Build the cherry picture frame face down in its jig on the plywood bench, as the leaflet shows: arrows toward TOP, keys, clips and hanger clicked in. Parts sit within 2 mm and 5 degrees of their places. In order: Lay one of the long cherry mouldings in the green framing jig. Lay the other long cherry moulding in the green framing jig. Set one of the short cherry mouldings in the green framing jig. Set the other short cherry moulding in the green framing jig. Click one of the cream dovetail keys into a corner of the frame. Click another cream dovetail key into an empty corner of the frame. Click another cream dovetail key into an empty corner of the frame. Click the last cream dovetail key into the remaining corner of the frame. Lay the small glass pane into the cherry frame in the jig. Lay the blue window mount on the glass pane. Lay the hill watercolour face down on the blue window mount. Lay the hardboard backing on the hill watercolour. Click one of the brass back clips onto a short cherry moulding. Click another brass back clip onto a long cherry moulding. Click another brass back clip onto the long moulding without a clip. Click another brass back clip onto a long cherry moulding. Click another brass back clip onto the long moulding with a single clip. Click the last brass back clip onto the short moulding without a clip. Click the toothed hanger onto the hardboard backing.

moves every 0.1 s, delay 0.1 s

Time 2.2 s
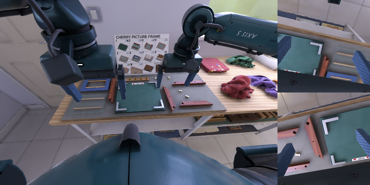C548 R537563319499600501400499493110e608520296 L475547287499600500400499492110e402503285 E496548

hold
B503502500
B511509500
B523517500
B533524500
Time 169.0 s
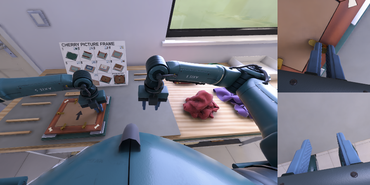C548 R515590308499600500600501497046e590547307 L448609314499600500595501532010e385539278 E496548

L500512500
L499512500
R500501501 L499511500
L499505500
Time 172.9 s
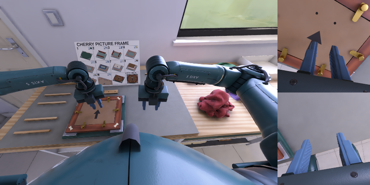C548 R515590308499600500600501497046e591547307 L448599314499600499595501532023e386535277 E496548

B499534499
B499535499
B500536500
B500537500
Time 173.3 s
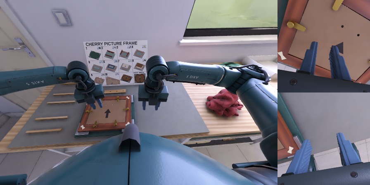C548 R515590308499600500600501497046e592547308 L448599314499600500595501532023e386535277 E496548

B500538500
B499539499
B499540499
B499540499
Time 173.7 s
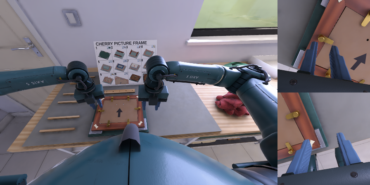C548 R515590308499600500600501497046e592547308 L448599314499600499595501532023e386535277 E496548

B500540500
B500541500
B500541500
B499541500
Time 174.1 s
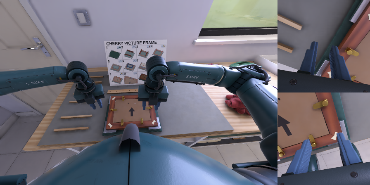C548 R515590308499600500600501497046e592547307 L448599314499600499595501532023e386535277 E496548

B499540499
B500540499
B500539500
B500538500
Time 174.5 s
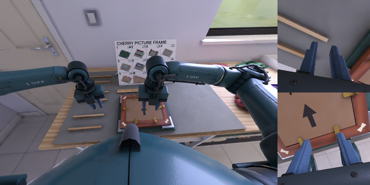C548 R515590308499600500600501497046e592547307 L448599314499600500595501532023e386535277 E496548

B499538500
B499537499
B500536499
B500534500
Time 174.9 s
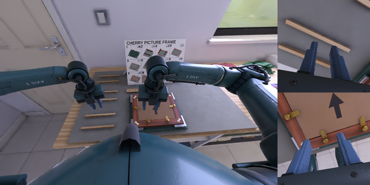C548 R515590308499600500600501497046e592547308 L448599314499600500595501532023e386535277 E496548

B500533500
B499531500
B500529499
B500527500
